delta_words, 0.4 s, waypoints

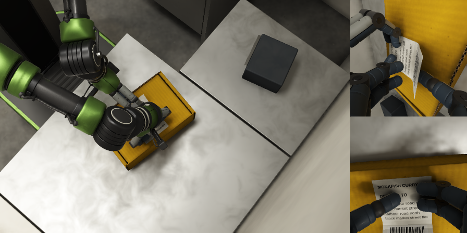R -61 1174 267, 4 100 1, -77 4 -63, 19, tips 0 -19 129, 12 18 130, -12 17 130. L -100 1143 324, 60 69 -40, -45 71 55, 18, tips 0 20 145, 12 -16 147, -12 -16 146. Base. Camera 2030, 1 97 25, 100 -1 0

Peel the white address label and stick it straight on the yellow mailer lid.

R left 4 down 9 away 3 tipleft 1 open 8t500494504i500502501m500504503 L left 7 down 1 away 10 open 1t500499502i500500500m500500500 B500500500
